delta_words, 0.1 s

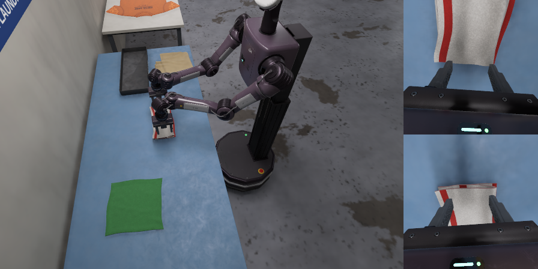R -266 1044 1050, 0 100 0, 97 0 23, 66. L -214 1044 816, -1 100 -1, 97 1 23, 66. Base. Camera 1105, 0 80 60, 100 0 0

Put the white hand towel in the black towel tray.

R right 7 tipaway 0 close 9 L right 5 away 4 tipright 1 close 8 B500500500
